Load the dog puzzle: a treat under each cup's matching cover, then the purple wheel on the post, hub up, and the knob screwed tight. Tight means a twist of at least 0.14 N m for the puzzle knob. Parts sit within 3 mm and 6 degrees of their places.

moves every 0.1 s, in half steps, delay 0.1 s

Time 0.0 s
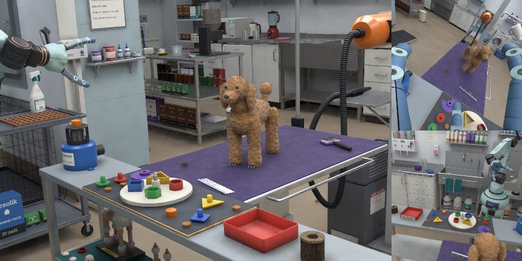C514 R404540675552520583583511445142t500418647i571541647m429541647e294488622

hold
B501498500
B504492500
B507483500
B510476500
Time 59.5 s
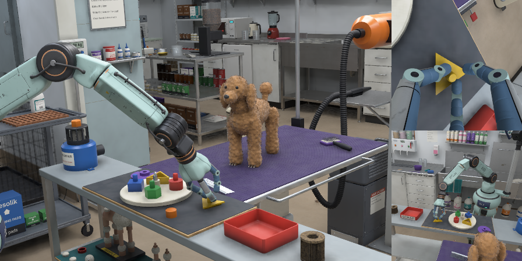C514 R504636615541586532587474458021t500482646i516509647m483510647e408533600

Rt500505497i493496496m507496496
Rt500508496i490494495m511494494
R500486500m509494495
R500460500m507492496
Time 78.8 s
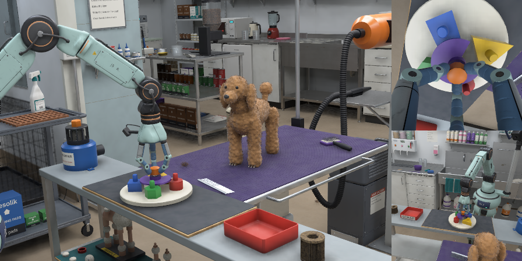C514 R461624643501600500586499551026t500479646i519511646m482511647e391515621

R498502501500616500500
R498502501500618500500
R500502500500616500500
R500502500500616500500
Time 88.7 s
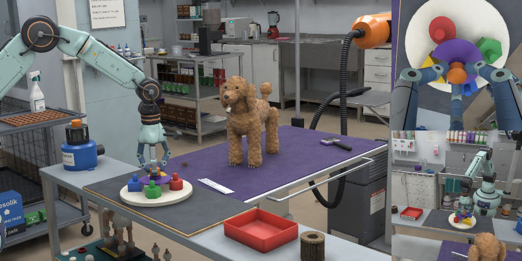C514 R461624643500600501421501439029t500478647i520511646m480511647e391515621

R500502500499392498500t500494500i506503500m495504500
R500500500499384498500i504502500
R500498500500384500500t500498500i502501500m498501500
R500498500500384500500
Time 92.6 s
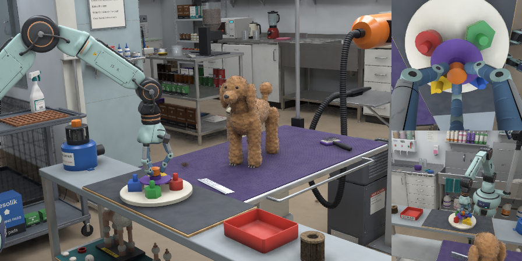C514 R461624643500600501400501494027t500479647i519511647m481511647e391515621

R500500500500516500500
R500500500500544500500
R500500500500574500500
R500500500500600500500
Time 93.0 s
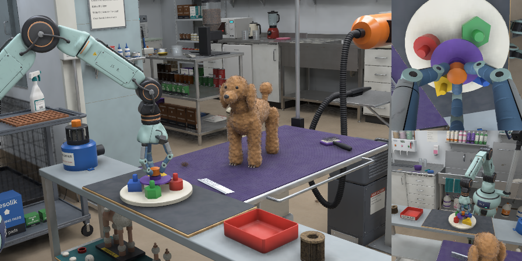C514 R461624643501600501401501516026t500479647i519511646m482511647e391515621

R500500500501614502500
R500500500501618502500t500509497i490495496m510492495
R500500500500618500500t500510496i489495495m512492494
R498500501500618500500i488494495m512491494
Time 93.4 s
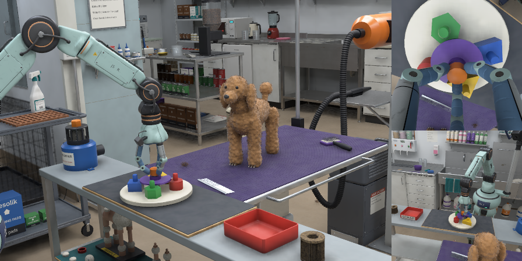C514 R461624643500600500447500585026t500479647i519510646m482511647e391515621

R498500501501616502500
R500500500501618502500
R500500500500618500500i489495495
R500500500500620500500
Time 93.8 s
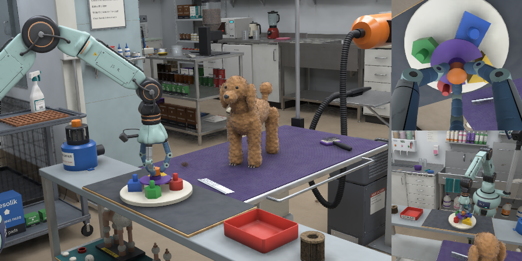C514 R461624643500600500531500595026t500479647i519510646m482511647e391515621

R500500500500620500500
R500500500500618500500
R500500500502616499500
R500500500502616499500
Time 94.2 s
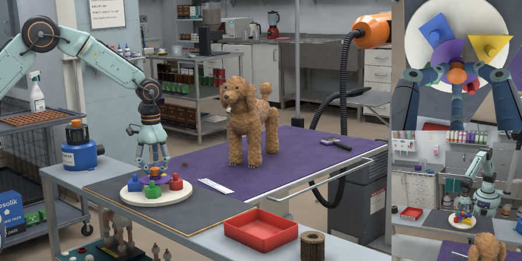C514 R461624643501600500594499535026t500479647i519510646m482511647e391515621

R500500500501616502500
R500500500501618502500
R500500500500620500500
R500500500500620500500
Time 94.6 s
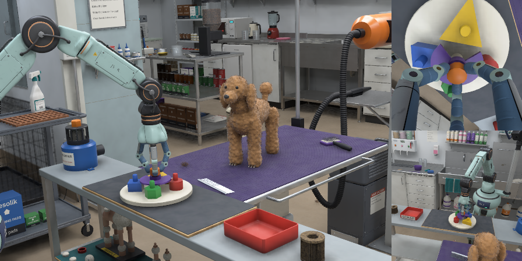C514 R461624643500600500587500451026t500479647i519510646m482511647e391515621

R500500500500618500500
R500500500500618500500
R500500500500618500500
R500500500500618500500
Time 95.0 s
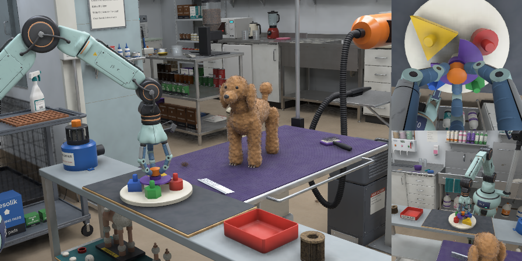C514 R461624643500600500517500402026t500479647i519510646m482511647e391515621

R500500500500620500500
R500500500500616500500
R500500500500606500500
R500500500500590500500
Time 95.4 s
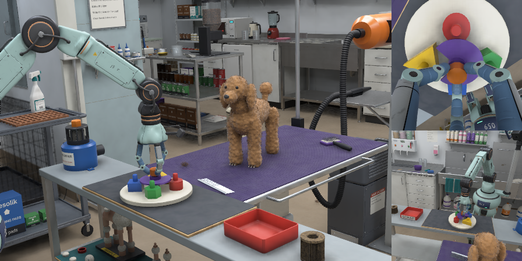C514 R461624643500600500436501424026t500479647i519510646m482511647e391515621

R500500500500562500500
R500500500500528500500t500508496i490496495m509491495
Rt500507497i491497496m507492496
hold
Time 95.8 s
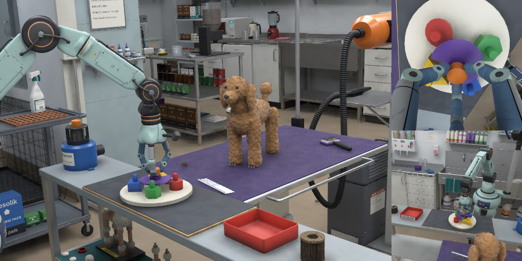C514 R461624643501600500412501453026t500479647i519511646m482510647e391515621

Rm508493496
Rt500504498i496498498m504497498
R500500500500496500500t500500499i500499500m501500500
R500500500500480500500t500498500i502501500m498501500
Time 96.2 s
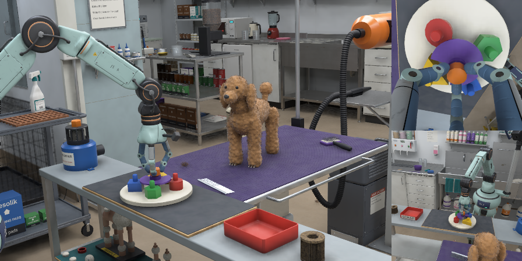C514 R461624643501600500412501452027t500479647i519511646m481511647e391515621

R500500500500456500500t500496500i504502500m497502500
R500500500500428500500t500494500i506503500m494504499
R500500500500402500500
R500500500500388500500i502501500m497502500
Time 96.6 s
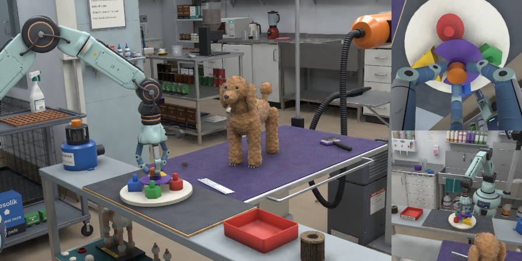C514 R461624643500600500439501421038t500473646i523513646m477513647e391515621

R500500500500384500500
R500500500499382498500
R500500500499382498500
R500498500500384500500
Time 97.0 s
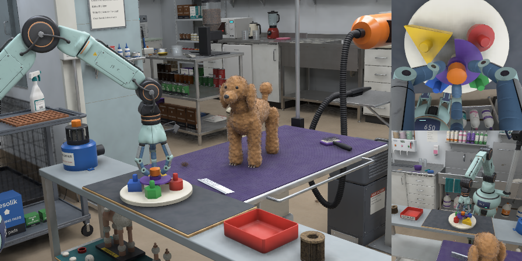C514 R461624643501600500522500402041t500472646i525514646m475514647e391515621

R500498500500382500500
R500500500500384500500
R500500500500384500500
R500500500500382500500
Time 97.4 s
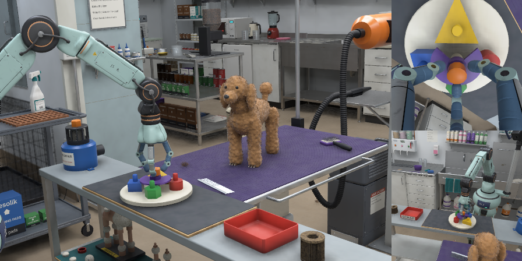C514 R461624643501600500589500455041t500472646i525514646m475514647e391515621

R500500500500382500500
R500500500500384500500
R500500500500384500500
R500500500499384498500
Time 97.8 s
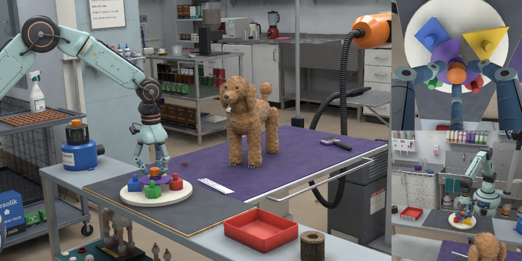C514 R461624643500600501591500541041t500471646i525514646m475514647e391515621

R500500500499382498500
R500500500500382500500
R500500500500384500500
R500500500499382498500
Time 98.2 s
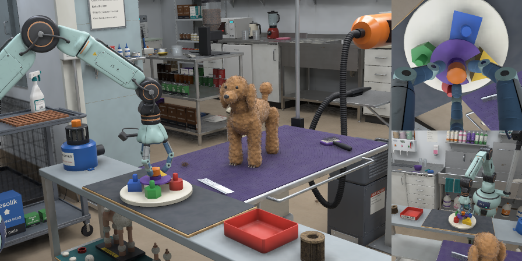C514 R461624643500600501526499596041t500471646i525514646m475514647e391515621

R500500500499384498500
R500500500500382500500
R500500500498382501500
R500500500499382498500
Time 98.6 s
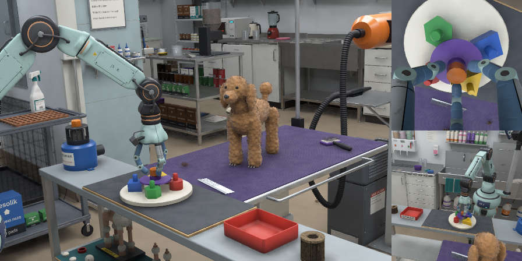C514 R461624643500600501443499582041t500471646i525514646m475514647e391515621

R500500500499382498500
R500500500500390500500
R500500500500408500500
R500500500500440500500
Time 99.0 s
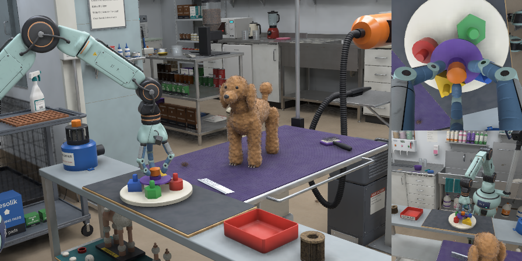C514 R461624643500600501401500513041t500471646i525514646m475514647e391515621

R500500500500472500500
hold
hold
Rt500505500i496498500m505497500
hold
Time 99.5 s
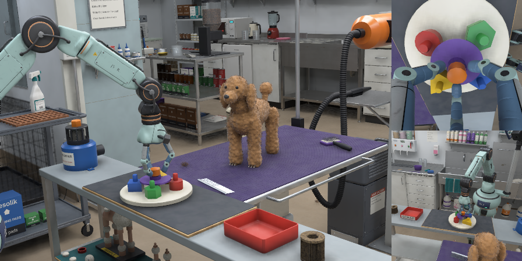C514 R461624643500600501400500493041t500471646i525514646m475514647e391515621

Rt500505500i496498500m505497500
Rt500505500i496498500m505497500
Rt500505500i496498500m505497500
Rt500499500i496498500m501500500
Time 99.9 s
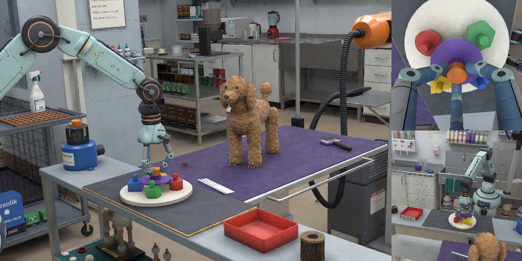C514 R461624643500600501400500494030t500477647i520512646m480511647e391515621

Rt500503499i497498499m505497498
Rt500507497i493496496m509495495
Rt500511496i489493494m513493493
hold
R500500500500504500500t500509496
R500500500500530500500
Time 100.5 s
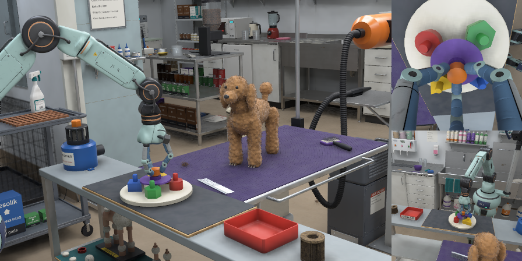C514 R461624643500600501400500494026t500479646i519511646m482510646e391515621

R500500500500560500500
R500500500500588500500
R499500498500608500500t500507497i490496496m508493496
R499500498500616500500t500508496i489496495m509492495
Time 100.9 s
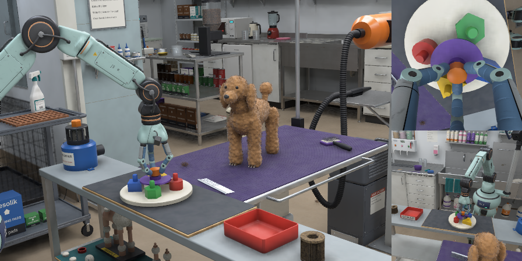C514 R461624643500600501406500534026t500479646i519510646m483511646e391515621

R500500500501618502500t500509496i488495495m510492495
R500500500501616502500i489495495
R500500500500618500500
R500500500500618500500
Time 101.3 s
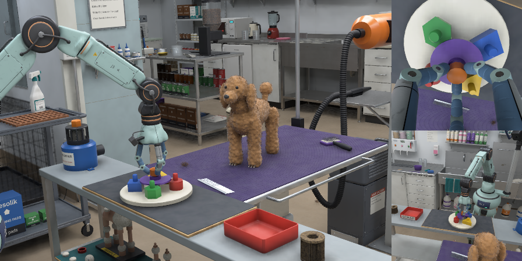C514 R461624643500600501466500594026t500479646i519511646m482511646e391515621

R500500500501616502500
R500500500501618502500
R500500500500618500500
R500500500500618500500
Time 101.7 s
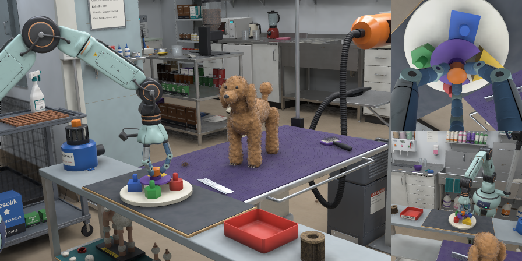C514 R461624643500600500551500586026t500479646i519510646m482511646e391515621

R500500500500618500500
R500500500500618500500
R500500500500620500500
R500500500502618499500
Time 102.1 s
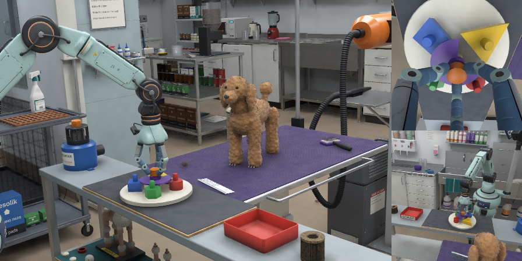C514 R461625643500600500599500515026t500479646i519510646m482511646e391515621

R500500500502620499500
R500500500501618502500
R500502500501616502500
R500502500500618500500
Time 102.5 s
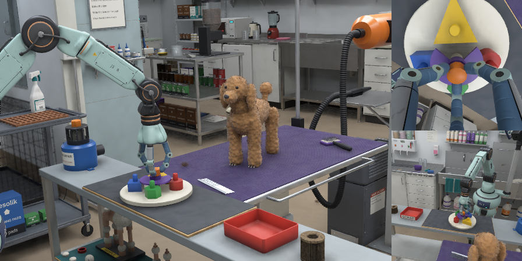C514 R461625643500600501574500433026t500479646i519510646m482511646e391515621

R500500500500616500500m510491495
R500500500500616500500
R500502500500620500500
R500502500500618500500
